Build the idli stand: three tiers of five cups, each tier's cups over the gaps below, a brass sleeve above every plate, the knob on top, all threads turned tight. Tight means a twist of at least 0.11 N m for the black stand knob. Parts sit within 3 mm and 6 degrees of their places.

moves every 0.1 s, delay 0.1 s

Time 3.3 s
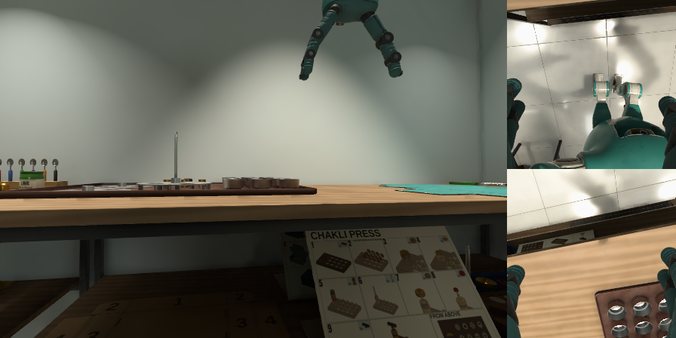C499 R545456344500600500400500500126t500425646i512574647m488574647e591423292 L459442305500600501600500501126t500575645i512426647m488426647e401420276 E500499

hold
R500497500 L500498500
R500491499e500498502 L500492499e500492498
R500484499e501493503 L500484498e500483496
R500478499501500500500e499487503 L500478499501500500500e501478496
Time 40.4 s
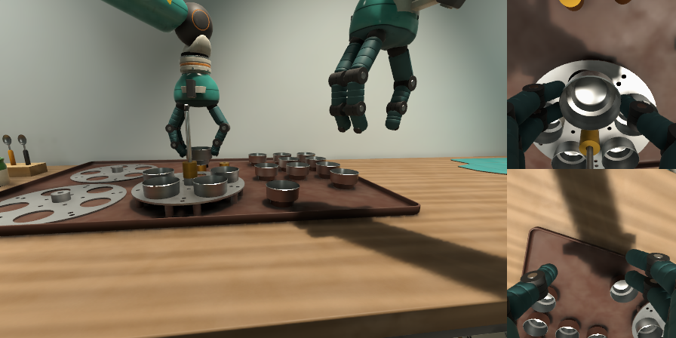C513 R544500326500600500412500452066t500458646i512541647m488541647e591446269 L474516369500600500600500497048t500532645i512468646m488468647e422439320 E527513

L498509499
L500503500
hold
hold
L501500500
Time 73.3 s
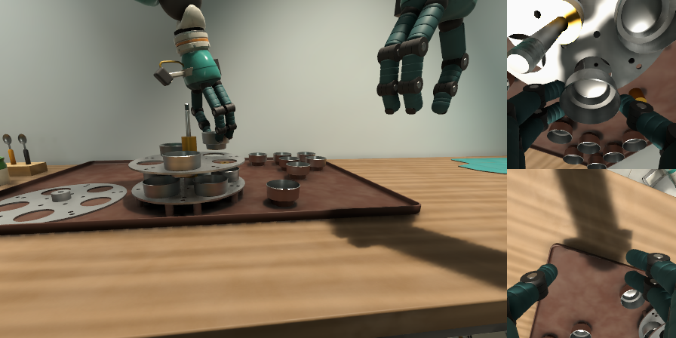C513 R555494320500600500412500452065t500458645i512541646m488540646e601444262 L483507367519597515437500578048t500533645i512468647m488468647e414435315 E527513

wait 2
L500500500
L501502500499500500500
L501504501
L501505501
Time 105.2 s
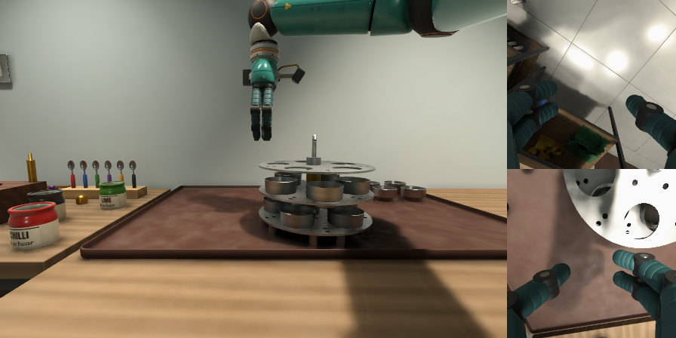C507 R509495376500600500486500401041t500471645i512528647m488529647e573449341 L378494224500600500416500446066t500542645i512459647m488460647e397441152 E454507

hold
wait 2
R502495504
R505492510
R512503521
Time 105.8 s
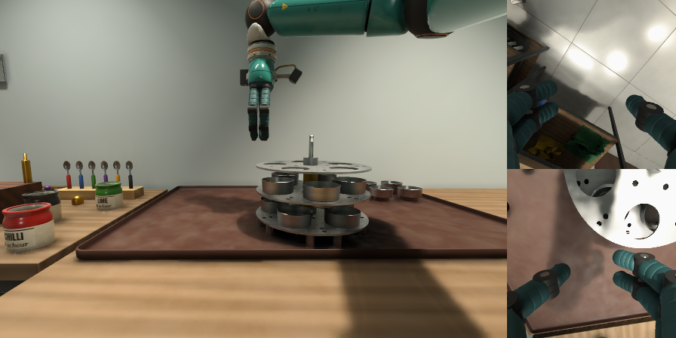C507 R509494376500600500486500401041t500471645i512528647m488529647e573448341 L378494223500600500416500446066t500542645i512459647m488460647e397441151 E454507

R520517530
R527524532
R530526529501501500500
R533527524
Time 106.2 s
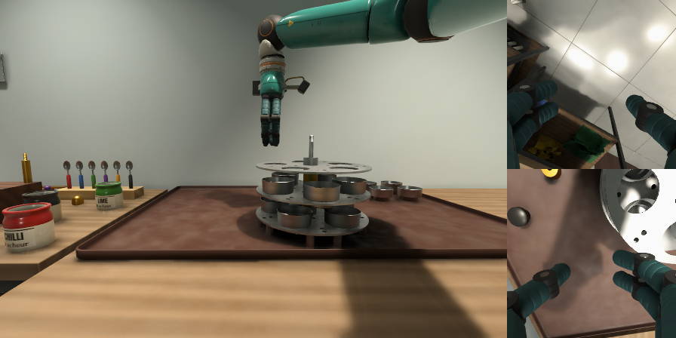C507 R517499388500600499486499401041t500471645i512528647m488529647e573450341 L378494223500600500416500446066t500542645i512459647m488460647e397441151 E454507

R535527519
R537527513
R539527508
R540527502
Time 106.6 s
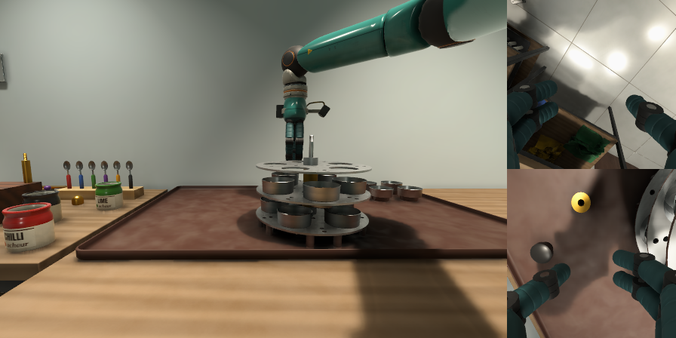C507 R532511397500600500486500401041t500471645i512528647m488529647e579452339 L378494223500600500416500446066t500542645i512459647m488460647e397441151 E454507

R538526498500501500500
R526521498
R512514498
R504507499
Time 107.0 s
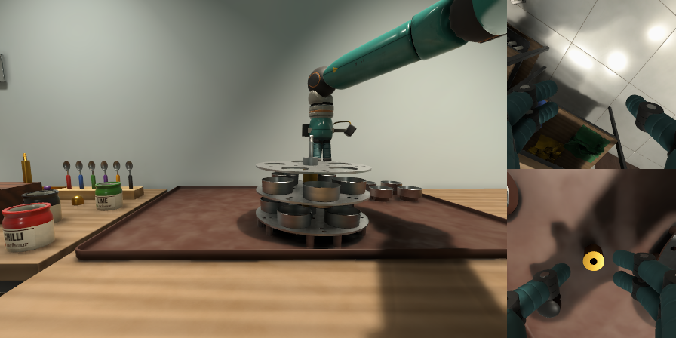C507 R547522397500600500485500401041t500471645i512528647m488529647e587452335 L378494223500600501416500446066t500542645i512459647m488460647e397441151 E454507

hold
hold
R496502500
R492505501
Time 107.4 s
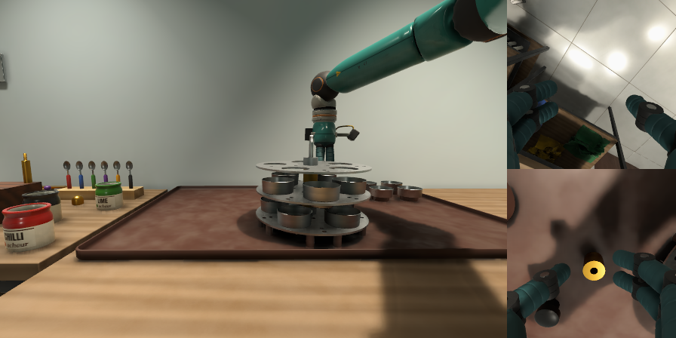C507 R548524397500600500485500401041t500471645i512528647m488529647e587452335 L378494223500600500416500446066t500542645i512459647m488460647e397441151 E454507

R492505501
R495503500
R498501500
hold
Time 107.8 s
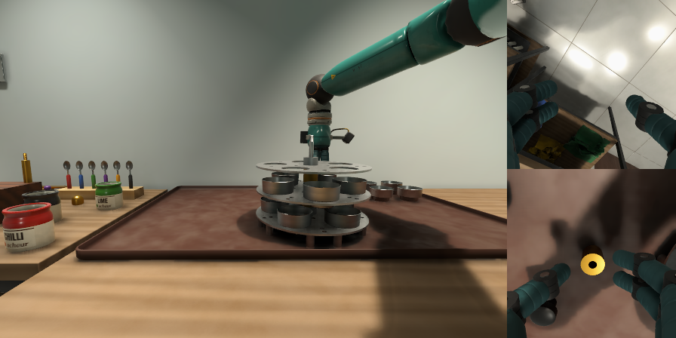C507 R546526397500600500485500401041t500471645i512528647m488529647e586453336 L378494223500600500416500446066t500542645i512459647m488460647e397441151 E454507

hold
R500508500t500508500i500491500m500491500
R500515500t500512500i500488500m500488500
R500514500t500512500i500487500m500487500
R500509500t500502499i500498499m500497499
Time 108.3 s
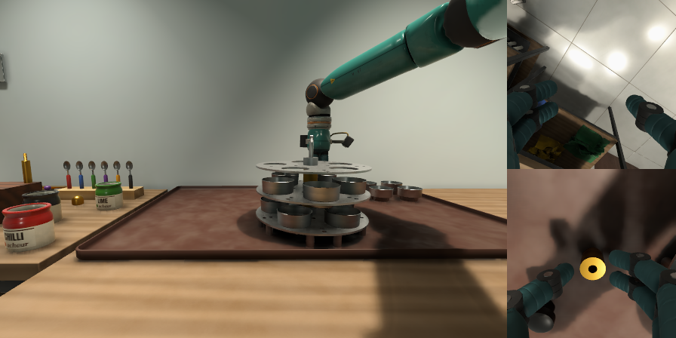C507 R546529397500600500485500401029t500477645i512522647m488523647e585454337 L378494223500600500416500446066t500542645i512459647m488460647e397441151 E454507

R500505500t500507498i500494498m500494498
Rt500514494i500490496m500490496
Rt500518493i500486495m500486495
hold
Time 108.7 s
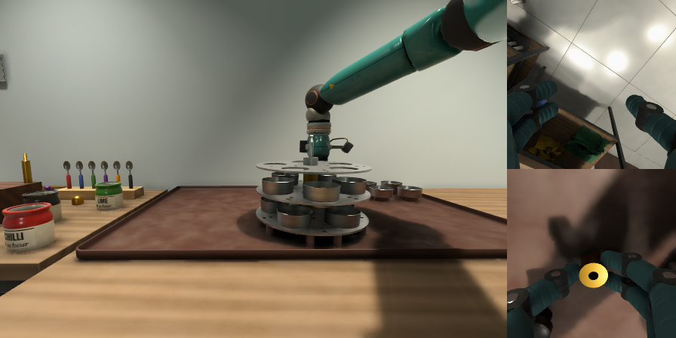C507 R545531397500600500485500401017t500483645i512516646m488517646e585454337 L378494223500600500416500446066t500542645i512459647m488460647e397441151 E454507

Rt500517493i500487495m500486495
R500497500
R500486499
R499471498i500487495
